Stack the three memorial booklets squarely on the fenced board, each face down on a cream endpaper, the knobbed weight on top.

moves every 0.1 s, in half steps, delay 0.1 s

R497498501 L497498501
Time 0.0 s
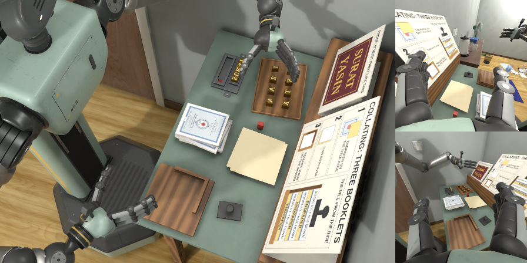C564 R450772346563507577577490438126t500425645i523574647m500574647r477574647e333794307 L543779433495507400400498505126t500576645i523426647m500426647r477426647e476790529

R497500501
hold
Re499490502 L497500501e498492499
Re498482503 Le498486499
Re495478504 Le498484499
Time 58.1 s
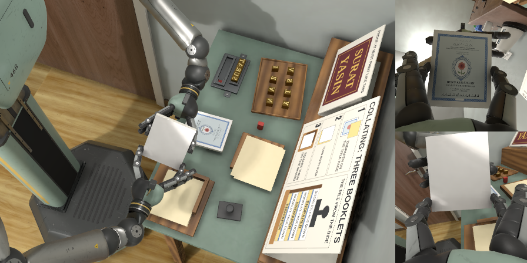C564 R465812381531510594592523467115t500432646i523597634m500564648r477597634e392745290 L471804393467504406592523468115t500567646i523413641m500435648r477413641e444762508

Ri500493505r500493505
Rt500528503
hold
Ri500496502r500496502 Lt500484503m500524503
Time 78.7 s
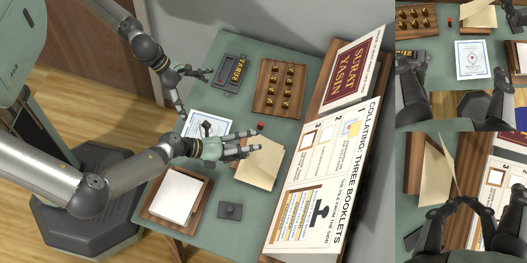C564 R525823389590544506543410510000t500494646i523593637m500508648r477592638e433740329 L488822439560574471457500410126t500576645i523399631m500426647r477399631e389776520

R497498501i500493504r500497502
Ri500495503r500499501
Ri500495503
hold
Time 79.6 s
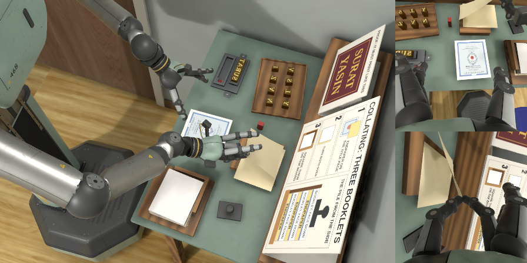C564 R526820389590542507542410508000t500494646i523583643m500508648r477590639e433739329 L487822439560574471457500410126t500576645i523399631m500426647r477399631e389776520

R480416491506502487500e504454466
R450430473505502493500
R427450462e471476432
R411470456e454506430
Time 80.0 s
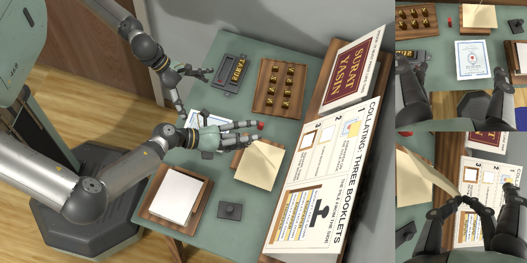C564 R523802388594535507535406502000t500494646i523583643m500508648r477590639e433730322 L488821439560574471457500410126t500576645i523399631m500426647r477399631e389775520

R405484455501498498500e443524432
R406494457e436536442
R402498455498498499500e423546443
R404498456498498499500e412550445
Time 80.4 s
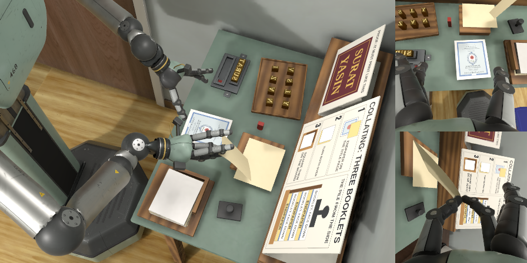C564 R503798378593535508535406502000t500494646i523583643m500508648r477590639e422734306 L487821439560574471457500410126t500576645i523399631m500426647r477399631e389775520

R404500456499498497500e404548449
R402498455499498497500e408534454
R404498456499498497500e408522457
R403502458e399520460
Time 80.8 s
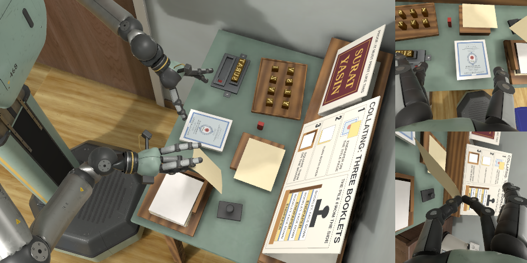C564 R483797368593535509535406503000t500494646i523583643m500508648r477590639e402742294 L487821439561574471457500410126t500576645i523399631m500426647r477399631e389775520

R403506458501498498500e397510463
R412520459e413502472
R422536461e421504480
R435554468500498500500e441508491
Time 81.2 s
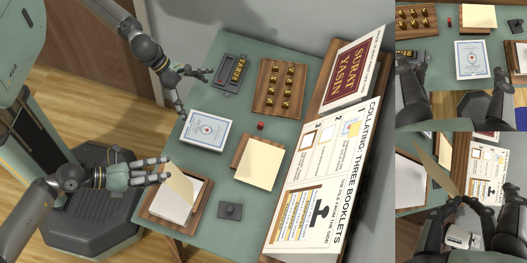C564 R463799359593534510534406503000t500494646i523583643m500508648r477590639e382744286 L487821439561574471457500410126t500576645i523399631m500426647r477399631e389775520

R450564473498498503500 L501502498
R465570481498498511500 L507512486501496503500
R475572488498498518500 L512526472502494504500
R483570493498498521500 L515532464502492504500
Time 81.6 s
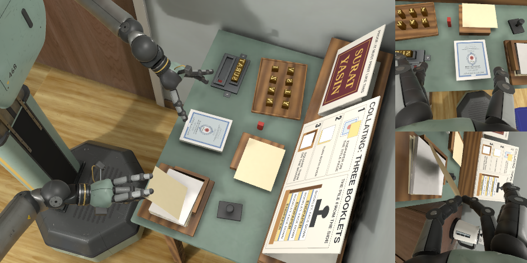C564 R452813352592538511537407504000t500494646i523583643m500508648r477590639e373746285 L488823437560575472458500409126t500576645i523399631m500426647r477399631e390777518

R491564499499498519500 L515530464501490503500
R498558503498498513500e520510509 L515530464501490503500e531516461
R503552509e525520517 L514532466502492504500
R507548512e520526521 L515532467502492504500
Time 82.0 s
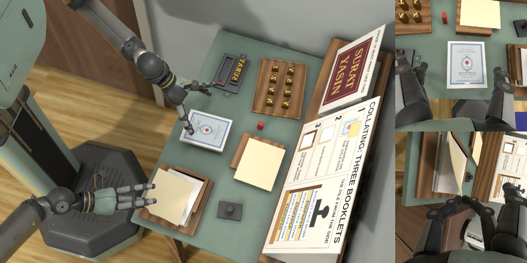C564 R450828351586549512549413506000t500494646i523583643m500508648r477590639e374747286 L492830429560577477464500407126t500576645i523399631m500426647r477399631e396781509

R505544511 L514528469502492504500
R502526508 L508516481501494503500
hold
hold
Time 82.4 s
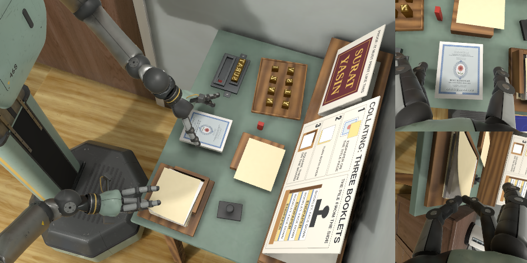C564 R452837353586550512549413507000t500494646i523583643m500508648r477590639e377753290 L495836423558579481469500405126t500576645i523399631m500426647r477399631e401784501

hold
hold
R500498500
hold
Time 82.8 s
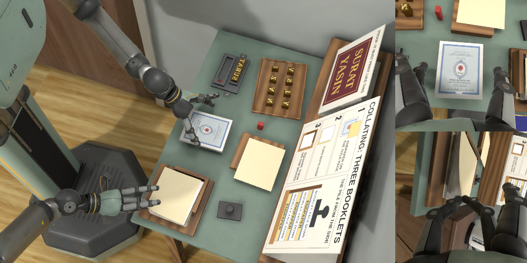C564 R451837353586550512549413507000t500494646i523583643m500508648r477590639e377753290 L495836423559579481469500405126t500576645i523399631m500426647r477399631e401784501

hold
L497498501
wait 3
R499500502 L501500503
R498500503 L499500504
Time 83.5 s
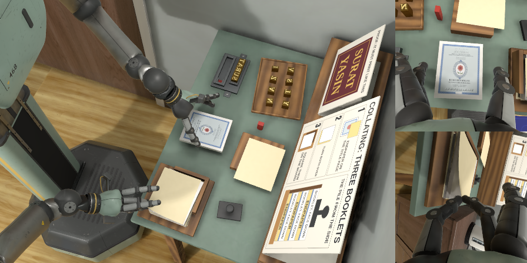C564 R452837353586550512549413507000t500494646i523583643m500508648r477590639e377753290 L495836423559579481469500405126t500576645i523399631m500426647r477399631e401784501

hold
hold
hold
R503498499 L499520502
R507498500500498500500 L498540503
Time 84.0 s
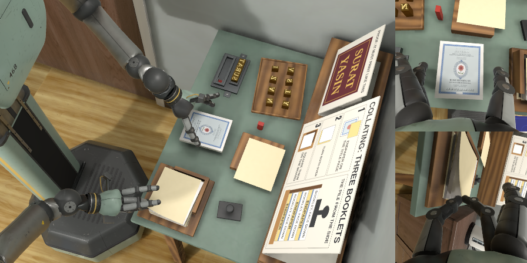C564 R452837353586550512549413507000t500494646i523583643m500508648r477590639e377753290 L495836424559579481469500405126t500576645i523399631m500426647r477399631e401784502

R508498498 L498540503
R508498498 L499532502
R507498500500498500500 L497526501e504500498
R506500499 L497518501
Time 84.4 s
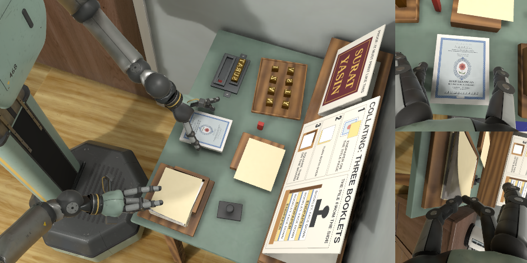C564 R453837353586550513549413507000t500494646i523583643m500508648r477590639e378752290 L495845424558579481469500405126t500576645i523399631m500426647r477399631e400784500

R503500499 L501508503
hold
L499498502
Rt500507496 Lt500498500i500498498m500502500
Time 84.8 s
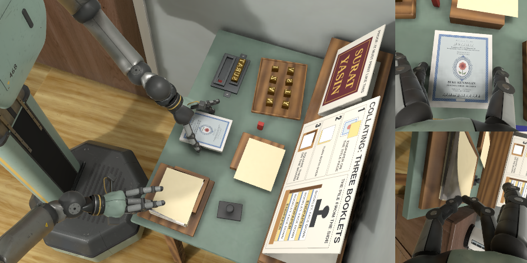C564 R454837353586550513549413507000t500494646i523583643m500508648r477590639e378752290 L495847424559579481469500405126t500576645i523399631m500426647r477399631e401784500

Rt500503497i500505497m500491495r500504497 Lt500494500m500505500
Rt500496498i500513492m500500497 Lt500492500m500508500
Rt500491499i500513491m500506498r500510492 Lt500496500m500505500
Rt500491500i500513491m500507499r500509493 Lt500502500m500504500
Rt500492500i500509493 Lt500497501i500498498m500507502r500499499
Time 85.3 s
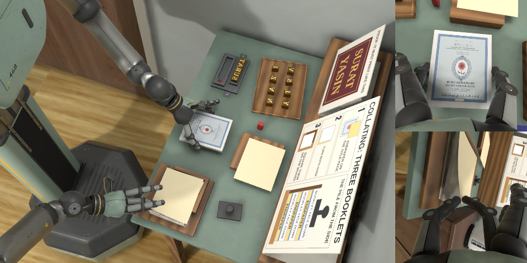C564 R454837353586550513549413507004t500489644i523594635m500510646r477594636e378752290 L495847424559579481469500405120t500570645i523400631m500433647r477399631e401784500

Rt500496500i500506495 Lt500488504i500501501m500519504r500502501
Rt500499500m500501500r500504496 Lt500479504i500504503m500531503r500505504
R497498501t500498500m500502500 Lt500478504i500506505m500533502r500506505
R486494495t500497500m500503500r500504497 Lt500478503i500507505m500534501r500505504
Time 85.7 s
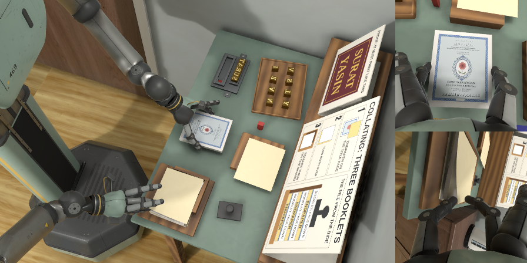C564 R454837353586550513549413507013t500484645i523602629m500515646r477599632e378752290 L495847424559579481469500405116t500569646i523403634m500436648r477405636e401784500

R474490492r500502498 Li500506505m500534502r500504502
R468490490m500502500r500504497 Li500506504r500503502
R471490490r500502498 Li500506504r500503502
R483492493 Lr500506503
